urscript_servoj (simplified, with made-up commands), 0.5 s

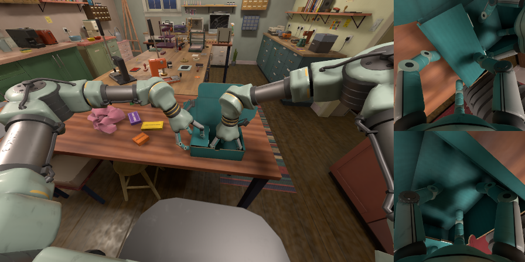R joints 113 13 -125 95 -86 71 45, 492 -52 17, -1 0 -100, -100 -7 1, 71, tips 0 -44 147, 38 22 147, -38 22 147. L joints 100 40 -99 108 -96 69 -44, 489 81 66, 8 -45 -89, -1 -89 45, 74, tips 0 39 150, 42 -24 146, -42 -24 147. Torso joints 289. Base. Camera 103 12 470, 73 11 -68, 14 -99 0
right: servoj([1.9771, 0.2235, -2.1847, 1.6627, -1.5061, 1.2469, 0.7873])
right: rq_move(127)
right: set_thumb([0.000, -0.044, 0.147])
right: set_index([0.038, 0.022, 0.147])
right: set_middle([-0.038, 0.022, 0.147])
left: servoj([1.7401, 0.7033, -1.7321, 1.8900, -1.6781, 1.2013, -0.7617])
left: rq_move(122)
left: set_thumb([0.000, 0.039, 0.150])
left: set_index([0.042, -0.024, 0.146])
left: set_middle([-0.042, -0.024, 0.147])
set_torso([0.289])
set_base([0.000, 0.000, 0.0000])

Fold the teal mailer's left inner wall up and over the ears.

right: servoj([1.9506, 0.2142, -2.1992, 1.6677, -1.5289, 1.2170, 0.8196])
right: rq_move(107)
right: set_thumb([0.000, -0.047, 0.147])
right: set_index([0.035, 0.021, 0.148])
right: set_middle([-0.052, 0.027, 0.149])
left: servoj([1.8750, 0.3893, -1.9617, 1.7964, -1.8471, 1.4490, -0.6168])
left: rq_move(123)
left: set_index([0.042, -0.024, 0.147])
set_base([0.000, 0.000, 0.0002])
